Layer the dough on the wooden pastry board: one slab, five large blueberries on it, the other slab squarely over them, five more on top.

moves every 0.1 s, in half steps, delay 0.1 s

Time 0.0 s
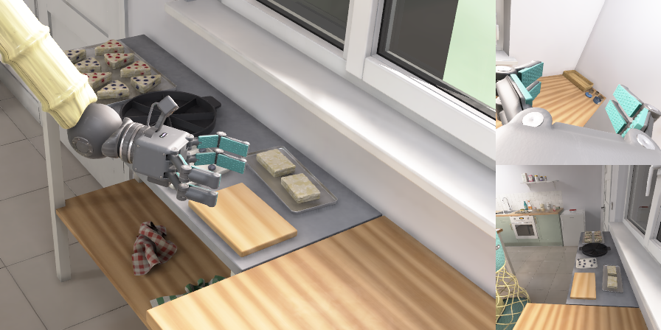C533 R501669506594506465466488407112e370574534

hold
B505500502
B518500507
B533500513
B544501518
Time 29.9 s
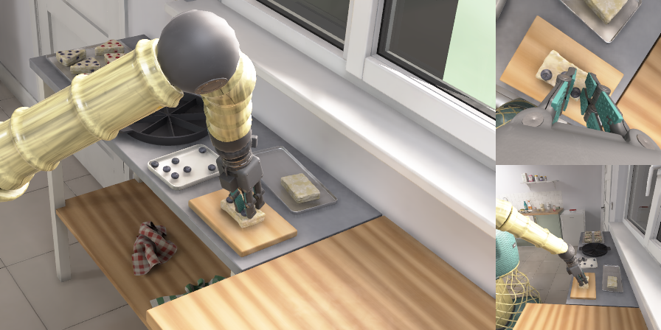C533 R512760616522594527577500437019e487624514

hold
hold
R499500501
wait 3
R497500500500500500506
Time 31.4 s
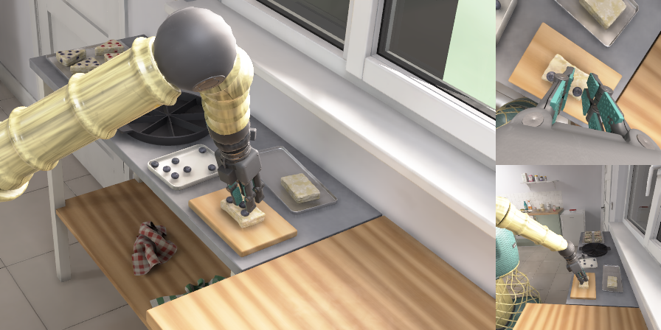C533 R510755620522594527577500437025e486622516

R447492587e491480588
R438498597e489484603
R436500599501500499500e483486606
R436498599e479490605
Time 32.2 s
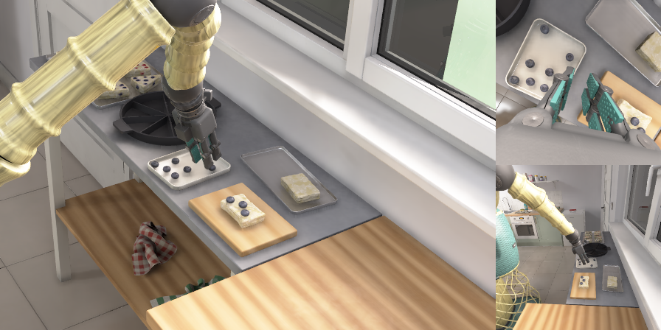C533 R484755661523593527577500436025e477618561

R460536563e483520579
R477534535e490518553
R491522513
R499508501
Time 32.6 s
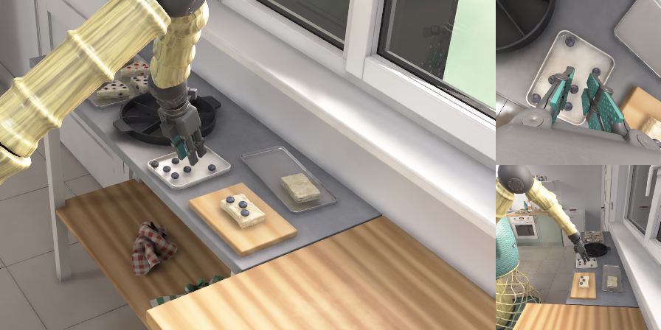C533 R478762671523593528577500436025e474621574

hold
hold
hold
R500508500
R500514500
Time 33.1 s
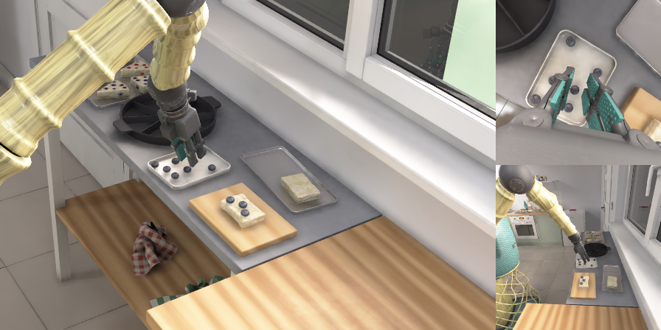C533 R478763671523593528577500436025e474621574

R500522500
R500524500
R500518500
R500508500501498499493
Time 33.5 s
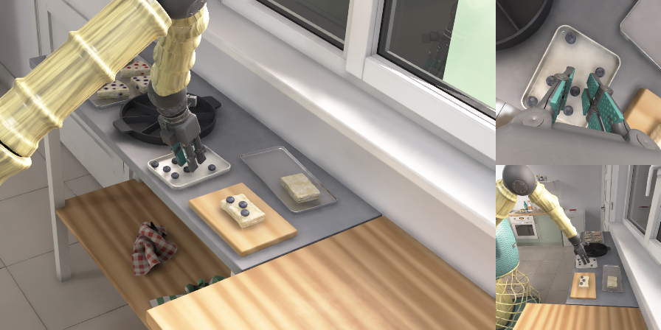C533 R478767671523593528577500436025e474623577

hold
hold
hold
R500498500
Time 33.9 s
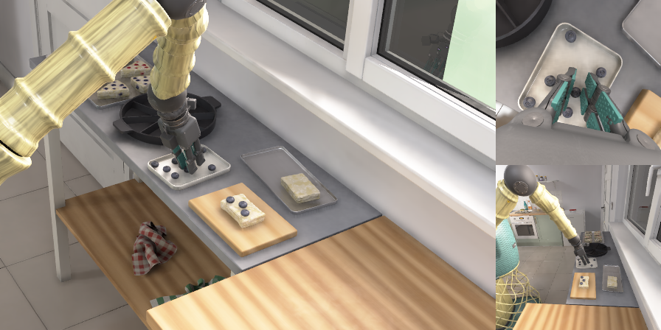C533 R478768671523593529578500437019e474623578

R501486499
R504472493e504490474
R521450473e512480441
R542436449e516472410
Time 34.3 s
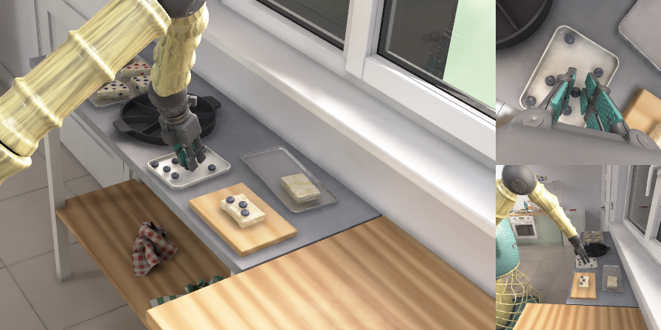C533 R479764670523593529578500437019e475621571

R561444428e524478395
R569468417e529492392
R571488414499502501500e529504398
R571498414e528512402
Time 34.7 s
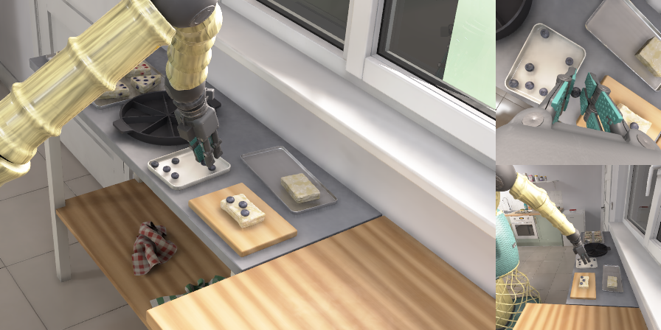C533 R494754651523593529577501437019e481618547

R570500415e526514405
R565502421e520516414
R549508442e515516441
R529516464
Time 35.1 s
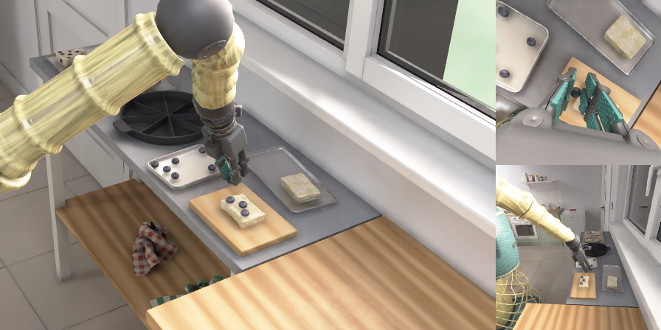C533 R507754636522593529577501437019e486622529

R513522485
R503524497
R499518501
R499508501
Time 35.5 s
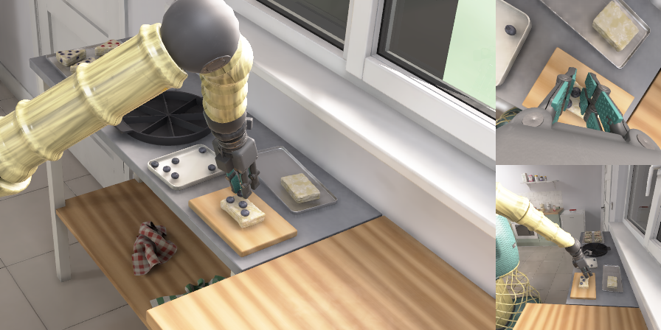C533 R510759632522593528577501437019e487624530

hold
hold
R499500499500500500507
hold
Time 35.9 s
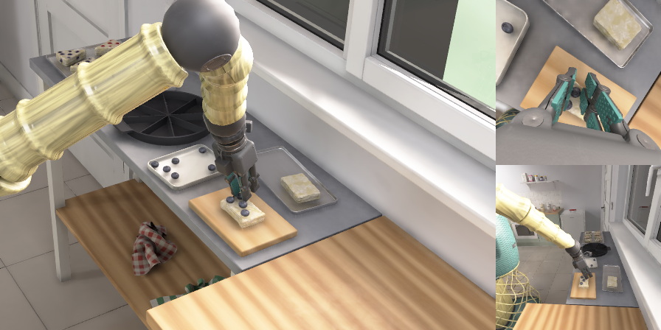C533 R510760632523593528577500436019e487623530

hold
R499498501
R499496501
R499484501
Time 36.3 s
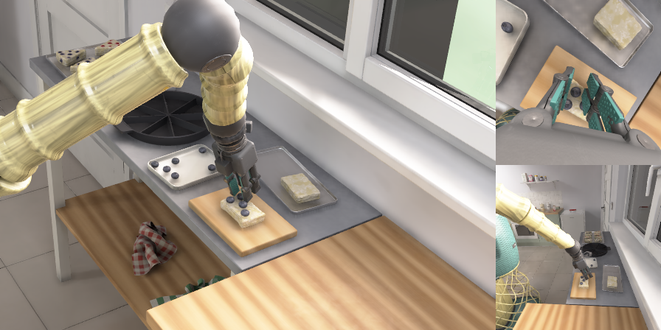C533 R510760632523593528577501436026e487623530

R498474506
R488472529496502502500e495496514
R478478558492504506500e498500547
R471490587492506509500e498506581
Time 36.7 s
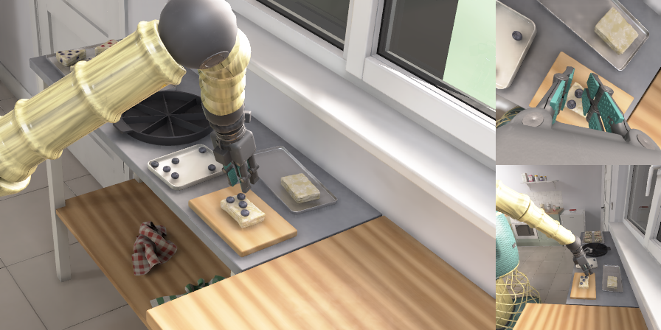C533 R507754639521594525576500435026e486622534

R464498604491508510500e497512602
R458502610488508511500e496522609
R457500612489508509500e492526608
R458500610491510510500
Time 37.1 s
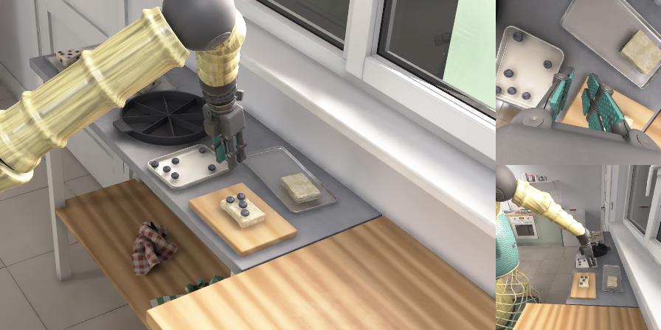C533 R499754662515598516572500431026e485627557

R460502609491510510500
R460516609491508510500
R461532604491508510500
R469542583493506507500
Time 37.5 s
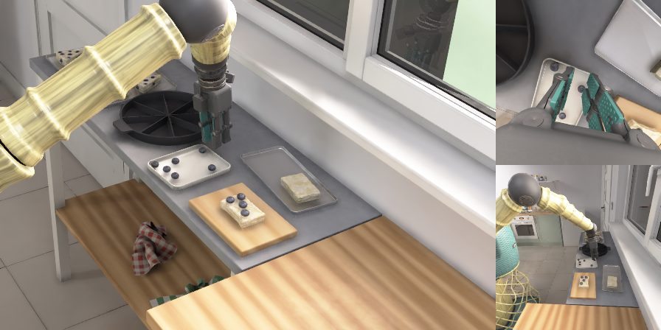C533 R490757686508599507567500426026e481636581

R479542556496504504500
R489528528
R496514507
R500504500
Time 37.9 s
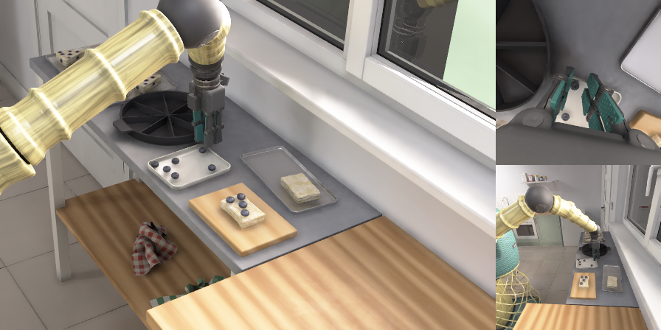C533 R487764694506600504565500424026e480642591

hold
hold
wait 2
R501500499
R501500499
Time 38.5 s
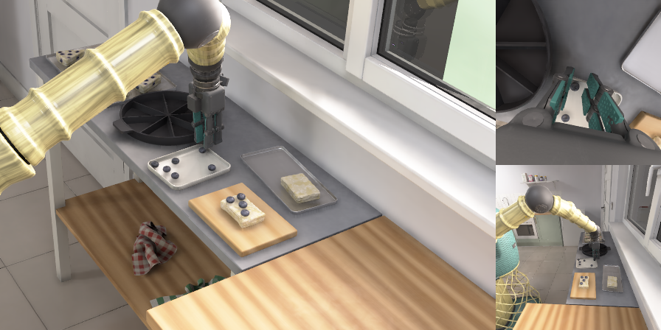C533 R487764694506600505565500424026e480642590

hold
hold
R499506499
R500512500499500501500
R500516500
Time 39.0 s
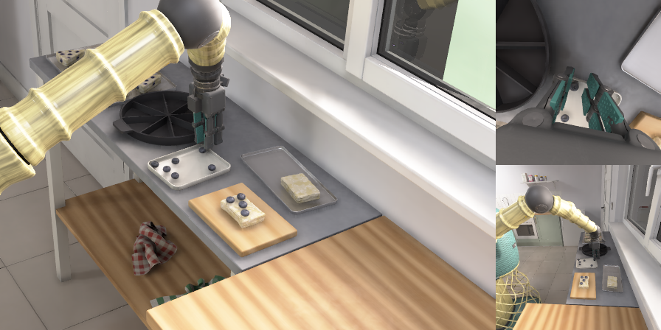C533 R488766693505600504565500424026e480643591

R500514500
R502508494e508508494
R506502490
R511500488
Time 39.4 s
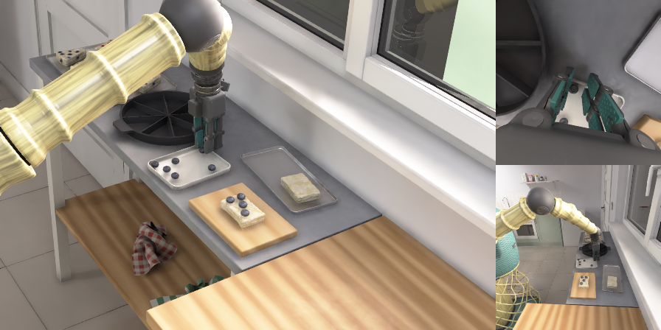C533 R488767693505600504565500424026e481645590

R508502491
hold
R499500501501500499500
R495500503509500490500
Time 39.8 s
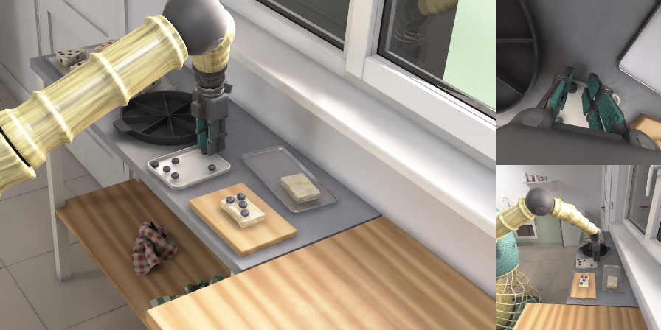C533 R489768691505600504565500424026e482644589

R490502502517502478500
R489500498524500470500
R490500496525500469500
R494498495520500478500e430440534
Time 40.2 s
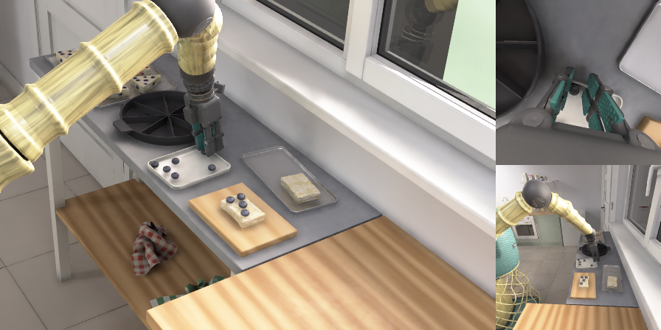C533 R488768691522596518565500424026e469630594

R497498497511500488493e457468521
R501500499
hold
hold
